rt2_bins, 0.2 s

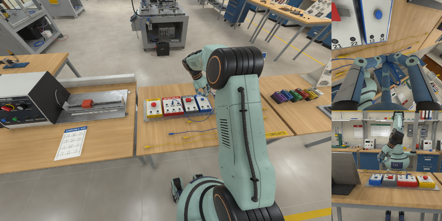R 522 -143 173, -25 -51 -82, -37 -74 57, 7, tips 0 -11 144, 11 4 144, -12 4 144. Base. Camera 44 200 715, 58 -8 -81, -14 -99 0

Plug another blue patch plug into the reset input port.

0 128 128 101 126 128 129 255 128 128 128 128 128 128 128 128 128 128 128 128
